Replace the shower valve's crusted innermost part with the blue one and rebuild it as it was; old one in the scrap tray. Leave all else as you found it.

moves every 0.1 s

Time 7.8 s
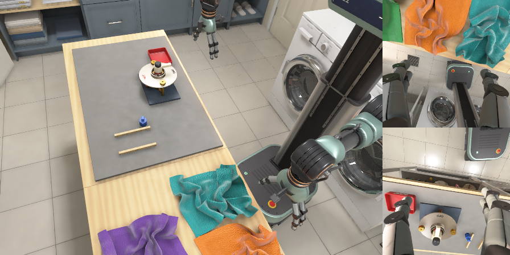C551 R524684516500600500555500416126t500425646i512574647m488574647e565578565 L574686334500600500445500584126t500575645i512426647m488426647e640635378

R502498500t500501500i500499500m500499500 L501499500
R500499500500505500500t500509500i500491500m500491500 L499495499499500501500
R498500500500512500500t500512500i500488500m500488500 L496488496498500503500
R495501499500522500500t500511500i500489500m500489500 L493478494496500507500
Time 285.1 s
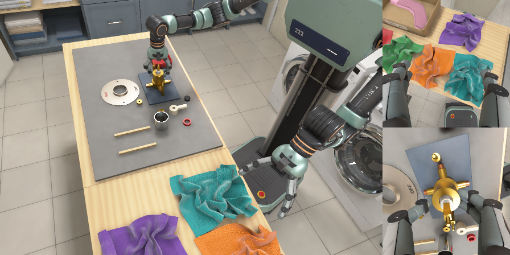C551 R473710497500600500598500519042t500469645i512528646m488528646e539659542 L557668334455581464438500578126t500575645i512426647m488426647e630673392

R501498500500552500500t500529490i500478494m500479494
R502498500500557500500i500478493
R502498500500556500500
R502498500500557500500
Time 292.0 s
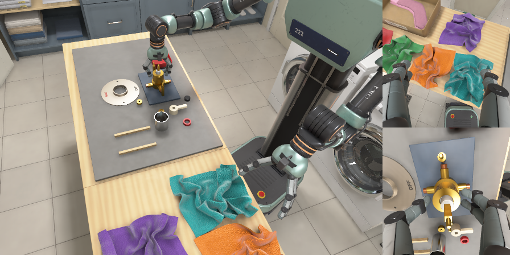C551 R473711498500600500595500531056t500462645i512536647m488536646e539659541 L557668334455582464438500578126t500575645i512426647m488426647e630673392

hold
R502499500500498500500
R502499500
hold
Rt500504500i500496500m500496500
Rt500505500i500495500m500495500
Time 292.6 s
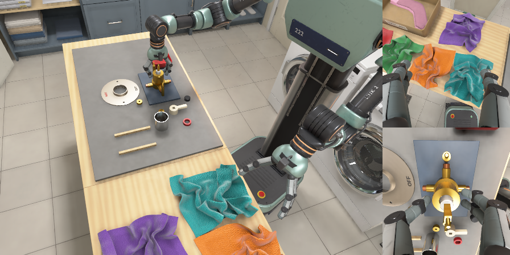C551 R473710498500600500591500541056t500463645i512535647m488536646e539659541 L557668334455581464438500578126t500575645i512426647m488426647e630673392

R501499500500501501500i500495500
R501499500500502501500t500505500i500495500m500495500
Rt500504500i500495500m500495500
R502498500500503500500t500499500i500499500m500495500
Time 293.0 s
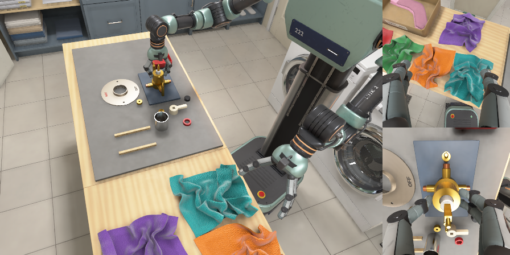C551 R473711497500600500592500540046t500467645i512531647m488531646e539659542 L557668334455581464438500578126t500575645i512426647m488426647e630673392

R502498500500505500500t500504499i500496499m500497499
R501498500500511500500t500516496i500488497m500490497
R501499500500519500500t500527492i500481495m500482495
R501499500500534500500t500529490i500479494m500480494
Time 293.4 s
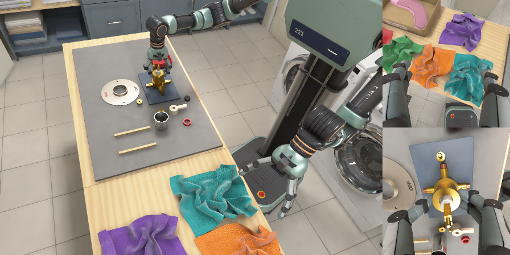C551 R473711497500600500597500525043t500469645i512529646m488529646e539659541 L557668334455582464438500578126t500575645i512426647m488426647e630673392

R502498501500548500500t500529490i500478494m500479494
R502498501500554500500i500477493m500478494
R502498500500556500500
R502498500500557500500
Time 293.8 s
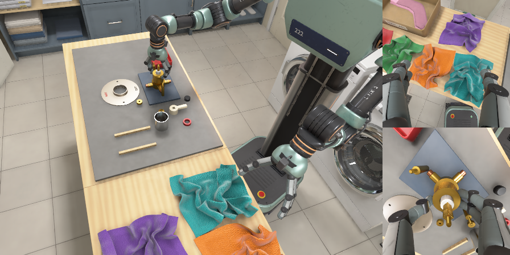C551 R473711497500600500593500464042t500469645i512528646m488528646e539659542 L556668334455582464438500578126t500575645i512426647m488426647e630673392

R502498500500558500500
R502498500500556500500
R502498500500556500500
R502498500500556500500
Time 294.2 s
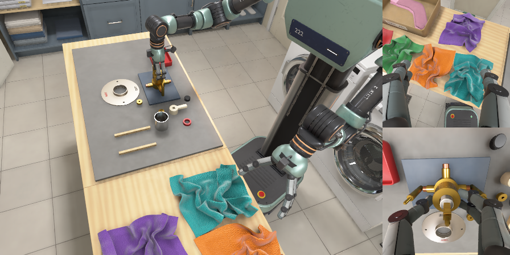C551 R473711498500600500529500404042t500469645i512528646m488528646e539659541 L556668334455582464438500578126t500575645i512426647m488426647e630673392

R502498500500557500500
R502498500500557501500
R502498500500556501500
R502498500500557500500
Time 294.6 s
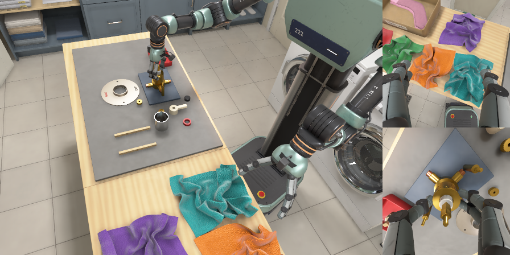C551 R473711498499600500450500413042t500470645i512528646m488528646e539659542 L556668334455582464438500578126t500575645i512426647m488426647e630673392

R502498500500556500500
R502498499500557500500
R501498499500557500500
R501498500499556500500
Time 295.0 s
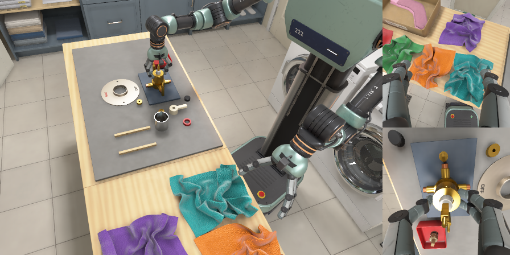C551 R473711498500600500403500475042t500469645i512528646m488528646e539659541 L557668334455581464438500578126t500575645i512426647m488426647e630673392

R501498500500557501500
R501498500500557500500
R501498500500556500500
R501498500500557500500
